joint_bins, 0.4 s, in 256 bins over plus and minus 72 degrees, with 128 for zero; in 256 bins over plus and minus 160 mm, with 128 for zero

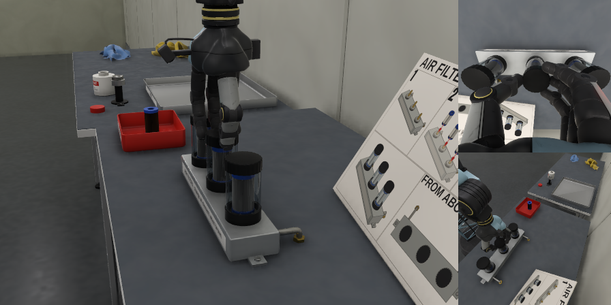R joints 33 37 44 105 -32 51 -74, 700 -3 149, 0 0 -100, -18 98 0, 49, tips 0 -34 175, 30 22 176, 0 39 178, -30 24 177. Torso joints 513. Camera 655 -829 425, 6 93 -36, 100 -7 0

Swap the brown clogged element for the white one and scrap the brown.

117 123 112 128 142 124 191 57 128 128 128 128 128 128 128 128 128 128 128 128 127
